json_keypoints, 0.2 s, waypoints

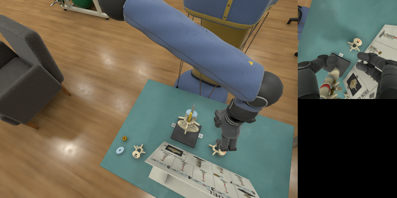R 624 281 149, 0 0 -100, 80 60 0, 49, tips 0 -36 160, 15 35 161, -15 35 161. Base. Camera 927 216 871, -34 -36 -87, -57 81 -11
{"arm": {"points": [623.5, 281.8, 269.5, 596.0, 260.8, 149.6, 651.2, 301.7, 149.4], "thumb": [0.0, -36.5, 159.9], "index": [15.2, 34.8, 161.4], "middle": [-15.2, 34.7, 160.7]}, "base": [0.0, 0.0, 0.000]}

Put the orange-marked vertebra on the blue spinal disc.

{"arm": {"points": [633.1, 308.1, 250.4, 602.3, 291.5, 130.5, 663.7, 323.6, 130.3], "thumb": [0.0, -37.0, 159.7], "index": [15.2, 34.9, 161.3], "middle": [-15.2, 35.0, 160.8]}}
